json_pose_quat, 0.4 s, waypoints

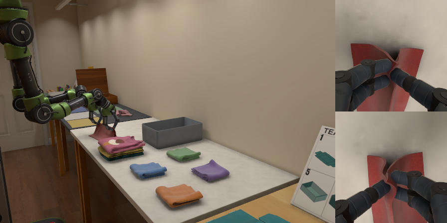R 545 -43 87, 11 0 -99, -98 -15 -11, 0, tips 0 -9 142, 12 8 144, -12 8 144. L 511 165 86, 11 0 -99, 98 18 11, 0, tips 0 7 142, 12 -8 144, -12 -8 144. Base. Camera 57 -1664 538, 47 86 -21, 88 -48 -3
{"right": {"position": [0.545, -0.043, 0.087], "rotation": [0.035, -0.756, 0.653, -0.042], "gripper": 0.000, "thumb": [0.000, -0.009, 0.142], "index": [0.012, 0.008, 0.144], "middle": [-0.012, 0.008, 0.144]}, "left": {"position": [0.511, 0.165, 0.086], "rotation": [0.042, 0.638, 0.768, 0.035], "gripper": 0.000, "thumb": [0.000, 0.007, 0.142], "index": [0.012, -0.008, 0.144], "middle": [-0.012, -0.008, 0.144]}, "base": [0.000, 0.000, 0.000]}

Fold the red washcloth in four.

{"right": {"position": [0.563, -0.043, 0.114], "rotation": [0.074, -0.739, 0.665, -0.083], "thumb": [0.000, 0.015, 0.127], "index": [0.012, -0.010, 0.135], "middle": [-0.012, -0.010, 0.135]}, "left": {"position": [0.540, 0.165, 0.114], "rotation": [0.083, 0.651, 0.751, 0.073], "thumb": [0.000, -0.015, 0.128], "index": [0.012, 0.010, 0.135], "middle": [-0.012, 0.010, 0.134]}}
